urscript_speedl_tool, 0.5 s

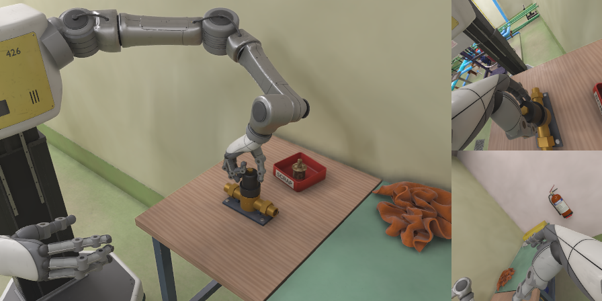R -257 535 576, 71 18 68, 70 -11 -71, 104, tips 9 -10 133, 25 112 135, 7 113 135, -11 113 131. L 38 749 1004, 19 98 -7, 90 -20 -39, 49, tips 13 -18 134, 25 -84 135, 7 -83 135, -11 -44 71. Base. Camera 1665, -2 55 83, 100 3 0

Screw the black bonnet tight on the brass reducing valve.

speedl(in_tool([0.000, 0.000, 0.001, 0.00, 0.00, 0.00]), a=5) # right
rq_move(0) # right
set_thumb([0.000, 0.000, 0.000]) # right
set_index([0.000, 0.000, 0.000]) # right
set_middle([0.000, 0.000, 0.000]) # right
set_ring([0.000, 0.000, 0.000]) # right
speedl(in_tool([-0.004, 0.001, 0.001, 0.00, 0.44, -2.01]), a=5) # left
rq_move(134) # left
set_thumb([0.000, 0.000, 0.000]) # left
set_index([0.000, 0.000, 0.000]) # left
set_middle([0.000, 0.000, 0.000]) # left
set_ring([0.000, 0.000, 0.000]) # left
set_base([0.000, 0.000, 0.000])
